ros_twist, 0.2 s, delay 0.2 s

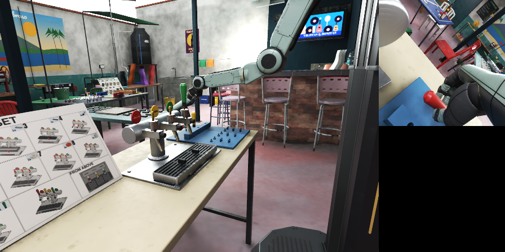R 675 -148 848, -1 -17 -99, 100 -3 0, 18, tips 19 37 148, 31 75 150, 8 74 149, -13 51 67. Base. Camera 261 948 1149, 31 -92 -25, -95 -31 -4

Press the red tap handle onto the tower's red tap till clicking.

twist: {linear: {x: -0.012, y: 0.049, z: 0.155}, angular: {x: 0.23, y: 0.01, z: 0.06}}
gripper: {position: 0.003}
thumb: {thumb_x: 0.000, thumb_y: 0.000, thumb_z: 0.000}
index: {index_x: 0.000, index_y: 0.000, index_z: 0.000}
middle: {middle_x: 0.000, middle_y: 0.000, middle_z: 0.000}
ring: {ring_x: 0.000, ring_y: 0.000, ring_z: 0.000}
cmd_vel: {linear: {x: 0.000, y: 0.000}, angular: {z: 0.00}}
